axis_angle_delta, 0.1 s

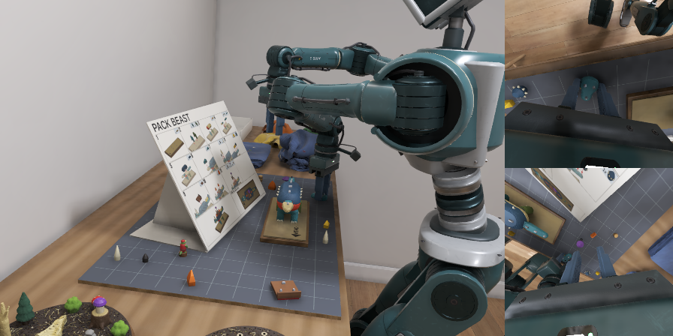R 479 -128 199, 0 0 -100, 92 -40 0, 30. L 326 -164 22, 0 0 -100, 9 100 0, 32. Base. Camera -64 1092 461, 43 -86 -28, -89 -46 7

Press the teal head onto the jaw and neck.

left position: 0.0 0.0 1.7; gripper: 0.0
